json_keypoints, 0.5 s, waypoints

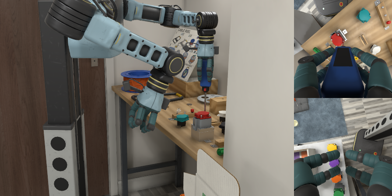R 202 -375 196, -43 -10 -90, -23 97 0, 9, tips 19 -13 109, 19 12 109, -19 13 109, -19 -13 109. L 443 93 250, 1 -1 -100, 20 98 -1, 33, tips 19 24 130, 19 -24 130, -19 -25 131, -19 26 131. Base. Camera 293 -1351 575, -6 96 -28, 100 6 -1
{"right": {"points": [253.0, -362.4, 303.4, 205.2, -388.5, 195.6, 198.6, -360.6, 195.5], "thumb": [18.6, -12.7, 108.6], "index": [18.6, 12.1, 109.2], "middle": [-18.6, 12.5, 108.8], "ring": [-18.6, -12.7, 109.0]}, "left": {"points": [441.6, 94.2, 370.4, 448.2, 118.4, 250.1, 437.5, 67.0, 250.7], "thumb": [18.9, 24.4, 130.3], "index": [18.6, -24.3, 130.3], "middle": [-18.6, -25.3, 130.5], "ring": [-18.6, 25.9, 130.8]}, "base": [0.0, 0.0, 0.000]}

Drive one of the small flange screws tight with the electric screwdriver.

{"right": {"points": [253.8, -362.3, 302.9, 205.7, -388.4, 195.2, 199.2, -360.5, 195.1], "thumb": [18.6, -12.7, 108.5], "index": [18.6, 12.6, 108.9], "middle": [-18.6, 12.6, 108.7], "ring": [-18.6, -12.7, 108.9]}, "left": {"points": [442.6, 93.3, 366.6, 447.3, 109.9, 246.4, 439.7, 73.3, 246.8], "thumb": [18.1, 2.1, 123.0], "index": [20.6, 12.5, 111.5], "middle": [-16.6, 13.7, 108.6], "ring": [-16.6, -13.2, 111.9]}, "base": [-0.2, 0.4, 0.001]}
